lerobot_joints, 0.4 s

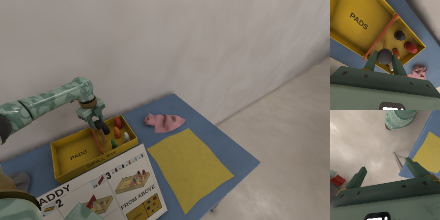R joints 84 74 -71 135 -127 123 -161, 306 -300 352, 0 0 -100, 0 100 0, 110. L joints 34 67 -39 77 101 -97 -62, 412 549 156, 1 2 -100, 100 -5 1, 41. Torso joints 487. Base. Head 26 41. Camera 102 37 683, 68 33 -66, 43 -90 0
{"right_j1.pos": 83.6, "right_j2.pos": 74.3, "right_j3.pos": -71.3, "right_j4.pos": 135.4, "right_j5.pos": -126.6, "right_j6.pos": 122.9, "right_j7.pos": -161.4, "right_grip.pos": 100, "left_j1.pos": 34.2, "left_j2.pos": 67.3, "left_j3.pos": -38.7, "left_j4.pos": 76.6, "left_j5.pos": 100.5, "left_j6.pos": -97.0, "left_j7.pos": -62.1, "left_grip.pos": 37, "t1.pos": 487.5, "forward.pos": 0.0, "left.pos": 0.0, "turn_left.pos": 0.0, "pan.pos": 25.7, "tilt.pos": 41.3}

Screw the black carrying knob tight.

{"right_j1.pos": 83.6, "right_j2.pos": 74.3, "right_j3.pos": -71.3, "right_j4.pos": 135.4, "right_j5.pos": -126.6, "right_j6.pos": 122.9, "right_j7.pos": -161.4, "right_grip.pos": 100, "left_j1.pos": 33.4, "left_j2.pos": 66.6, "left_j3.pos": -36.8, "left_j4.pos": 75.8, "left_j5.pos": 100.9, "left_j6.pos": -98.7, "left_j7.pos": -99.0, "left_grip.pos": 33, "t1.pos": 487.4, "forward.pos": 0.1, "left.pos": 0.0, "turn_left.pos": 0.0, "pan.pos": 25.7, "tilt.pos": 41.3}
